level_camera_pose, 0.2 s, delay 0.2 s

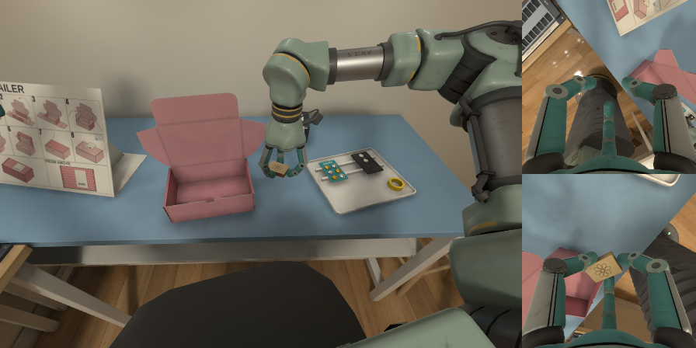R 52 379 385, 0 100 0, 3 0 -100, 34, tips 0 -27 146, 19 11 145, -22 13 146. L -400 168 261, -4 99 17, 9 -16 98, 44, tips 0 30 147, 25 -15 147, -26 -15 147. Base. Head -15 46. Camera 512, 0 72 70, 100 0 0
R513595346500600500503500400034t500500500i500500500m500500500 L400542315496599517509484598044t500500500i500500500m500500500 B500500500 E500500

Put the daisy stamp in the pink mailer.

R496596347500600500502500400019t500507498i499500500m508492496 L400542315495599517509484598044i501500500m499500500
